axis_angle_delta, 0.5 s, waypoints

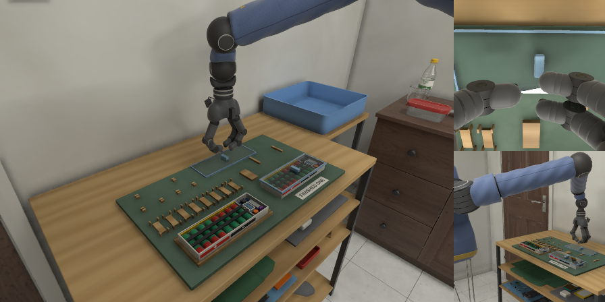R 861 -253 66, -4 1 -100, -10 -100 0, 15, tips 0 -20 159, 15 18 160, -15 18 160. Base. Camera 288 308 520, 61 -61 -50, -70 -71 1

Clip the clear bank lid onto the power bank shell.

position: 1.6 -1.0 -1.2; rotation: -0.09 -0.43 0.90 4.0; gripper: 1.5; thumb: 0.0 0.0 0.0; index: 0.0 0.0 0.1; middle: 0.0 0.0 0.0
base: 0.0 0.0 -0.1
